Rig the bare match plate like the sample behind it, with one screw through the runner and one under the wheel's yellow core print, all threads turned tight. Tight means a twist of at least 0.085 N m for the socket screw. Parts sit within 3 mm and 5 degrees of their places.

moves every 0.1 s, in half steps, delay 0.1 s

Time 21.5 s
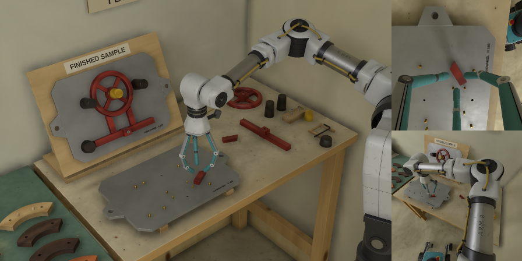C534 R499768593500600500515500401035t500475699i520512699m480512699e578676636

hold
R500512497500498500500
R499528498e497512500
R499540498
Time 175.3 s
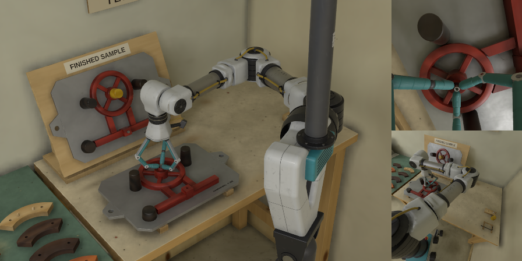C534 R468776599500600500503500400011t500488667i510506667m489506667e546703647

R502498496500348500500
R500498497500348500500e504494502
R500498497500348500500t500502500i498499500m502499500
R500498497502348499500t500505500i496498500m504498500
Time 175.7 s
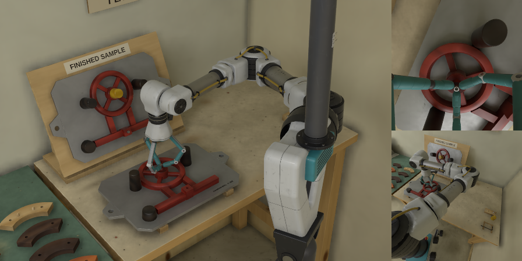C534 R468777599500600500576500435010t500488667i510506667m490506667e546702647

R500498497502348499500
R502498496502348499500t500501500i500499500m500500501e504492502
R502498496500362500500t500502498i497498498m503499498
R502498496500440500500t500504497i495496496m506497496
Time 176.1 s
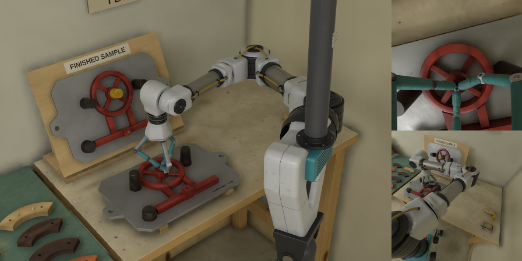C534 R468776599500600500599500512007t500491668i508505667m491505668e546701647

R500498497500530500500t500506496i493495495m508496495
R500498497500600500500m506497496
R500498497500634500500t500505497m506497497e504506502
R500498497500646500500i493497497m505496497
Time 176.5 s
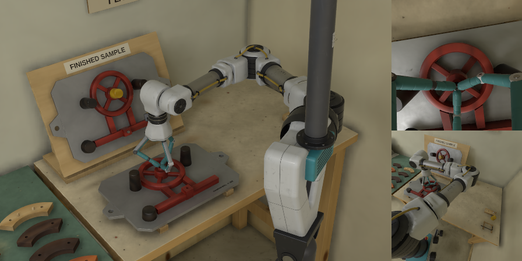C534 R468777599500600500598500481004t500491666i508504666m493505666e546702647

R500498497501650502500
R502498499501652502500e503504500
R500498497501652502500
R500498497498652501500
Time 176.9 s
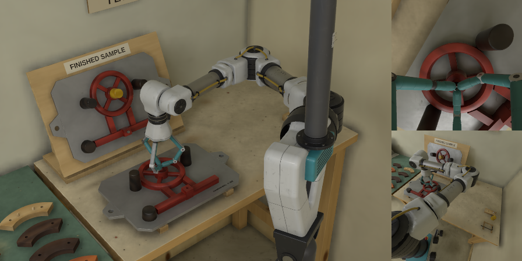C534 R468777599500600501552501415004t500491666i508504666m493505666e546703647

R500498497498652501500
R500498497498652501500e503506500
R502498496500652500500
R502498496500652500500
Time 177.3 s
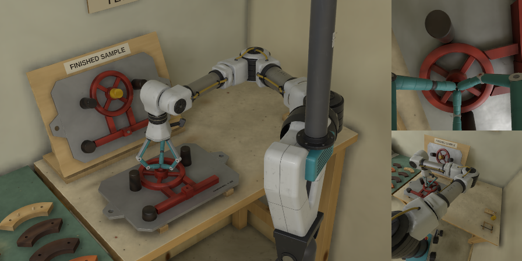C534 R468777599500600500472500404004t500491666i508504667m493505667e546704647

R502498496500652500500e504504502
R503498498500652500500
R500498497501652502500
R500498497501652502500
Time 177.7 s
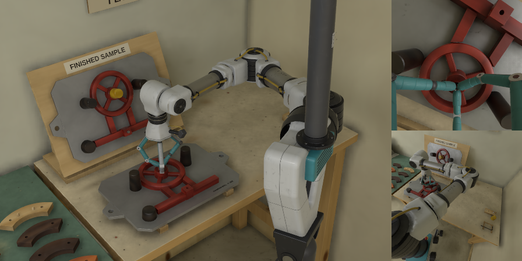C534 R468777599500600500406500466004t500491666i507504667m492505667e546704647

R502498496501652502500t500503499i495499498m504496498e507506503
R502498496498652501500
R502498496498652501500t500502499i496499498m503496498
R500498497498652501500
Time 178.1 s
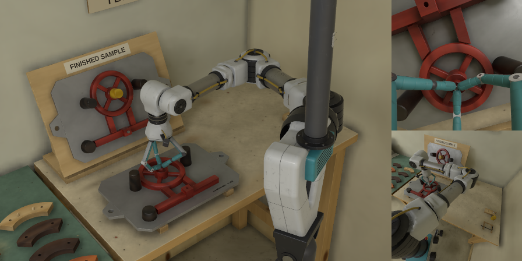C534 R468777599500600500412500547005t500491667i507505667m492505667e547706646

R500498497500652500500e503506500
R500498497500652500500
R502498496500652500500
R502498496501652502500
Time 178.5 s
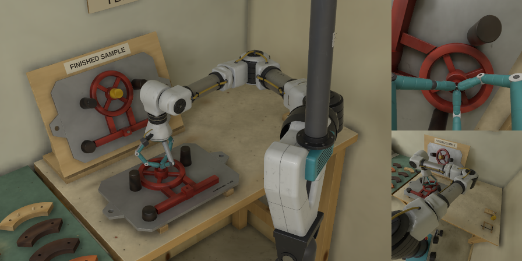C534 R468777599500600500465500594005t500491667i507505667m492505667e546707646

R502498496501646502500e503508500
R502498496501606502500
R500498497500562500500
hold
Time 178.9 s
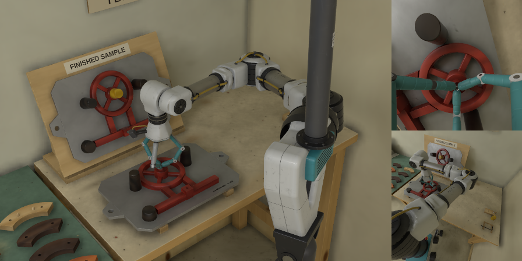C534 R468777599500600500530500595005t500491667i508505667m492504667e546708646

hold
hold
hold
Rt500502499i497499498m502497498
R502496496501490502500t500501500i499500500m501499500
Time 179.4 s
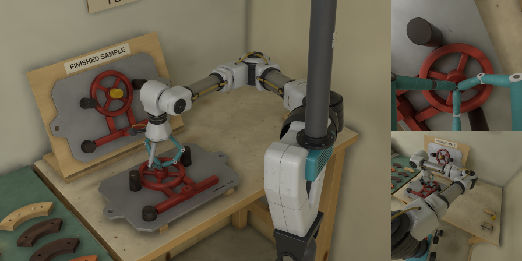C534 R468777599500600500532500595005t500491667i508505667m492504667e546708646

R502496496500452500500t500499500i501500500m499500500
R502496496500408500500t500498500i501501500m499501500
R500498497500376500500t500498500i502501500m498501500e504492502
R500498497500358500500t500498500m498501500
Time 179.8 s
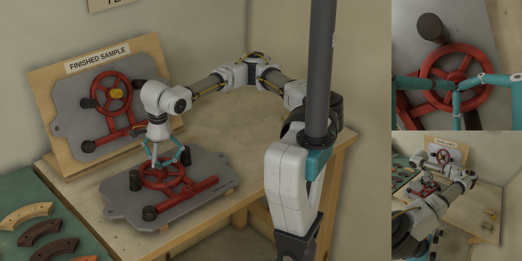C534 R468776599500600500494500600009t500489667i509506667m491505667e547708646

R500498497502352499500t500499500m499501500
R500498497502350499500
R500498497502348499500e501494502
R500498497500348500500m499500500
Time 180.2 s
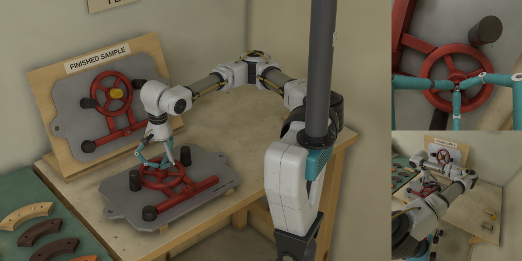C534 R468777599500600500423500564011t500488667i510506667m490506667e546706646

R500496497500348500500t500499500i501500500
R500496497500348500500e505488504
R500498497502348499500
R500498497502348499500
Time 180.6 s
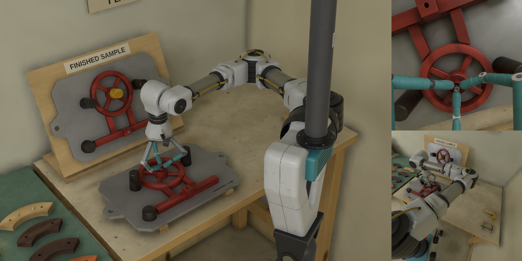C534 R468776599500600500400500496012t500487667i511506667m489506667e547705647

R502498499502348499500
R502496499500348500500
R502498499500348500500e504492502
R500498497502348499500
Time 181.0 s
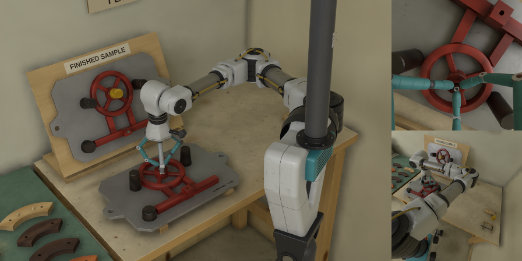C534 R468776599500600500444500417012t500487667i511506667m489506667e547704647

R500498497502348499500
R499498496502348499500
R500498497500348500500e504494502
R500498497500348500500
